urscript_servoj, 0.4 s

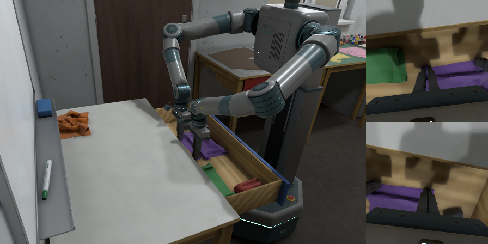R joints 81 19 -124 96 -105 54 83, 540 -88 670, 0 1 -100, 2 -100 -1, 2. L joints 73 22 -111 96 69 -65 82, 536 80 671, 0 -1 -100, 1 -100 1, 8. Torso joints 700. Base. Camera 1106 1020 1469, -40 -77 -49, -90 44 5
servoj([1.4129, 0.3361, -2.1657, 1.6673, -1.8286, 0.9430, 1.4446]) # right
rq_move(250) # right
servoj([1.2676, 0.3904, -1.9374, 1.6736, 1.2061, -1.1340, 1.4310]) # left
rq_move(240) # left
set_torso([0.700])
set_base([0.000, 0.000, 0.0000])

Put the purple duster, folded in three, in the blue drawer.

servoj([1.4177, 0.3438, -2.1657, 1.6764, -1.8285, 0.9445, 1.4439]) # right
rq_move(251) # right
servoj([1.2693, 0.3968, -1.9356, 1.6775, 1.2099, -1.1342, 1.4262]) # left
set_base([0.000, 0.000, -0.0001])
